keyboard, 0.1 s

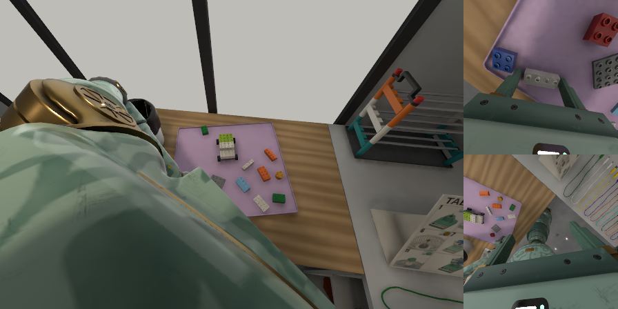R 346 164 71, 0 100 0, 68 0 -73, 110. L -149 665 200, 0 100 1, 83 0 55, 75. Base. Head 47 56. Camera 685, 0 83 56, 100 0 0

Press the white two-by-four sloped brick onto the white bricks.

L> x24
